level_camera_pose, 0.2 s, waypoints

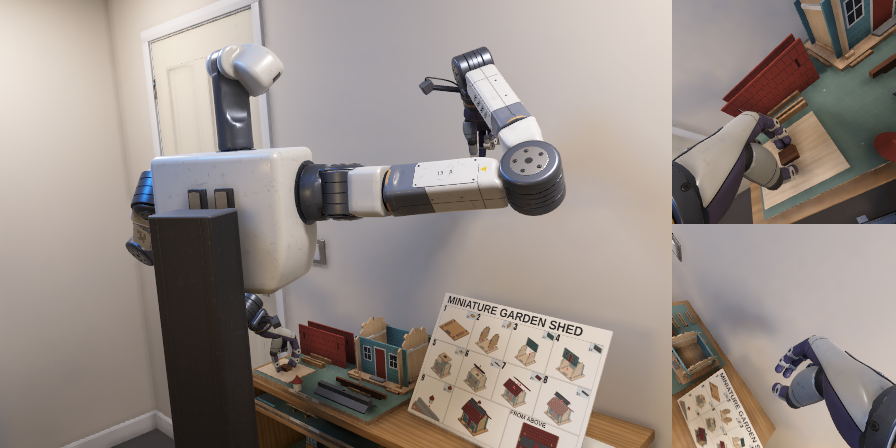R 310 79 1286, 0 100 0, 39 0 92, 14, tips 15 32 124, 23 61 126, 6 61 125, -10 40 66, -21 39 59. L -187 636 1552, 0 100 0, -72 0 -70, 32, tips 15 -23 124, 24 -71 125, 7 -70 125, -10 -40 66, -22 -39 59. Base. Camera 668, -1 15 99, 100 7 0
R577520572500600500539500592014t500500500i500500500m500500500r500500500l500500500 L453659638500600500428500430032t500500500i500500500m500500500r500500500l500500500 B500500500

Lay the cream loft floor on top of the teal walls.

Ri500501500m500501500l500500499 L453659638499600500428500430023t500494500i500504500m500505500l501500500
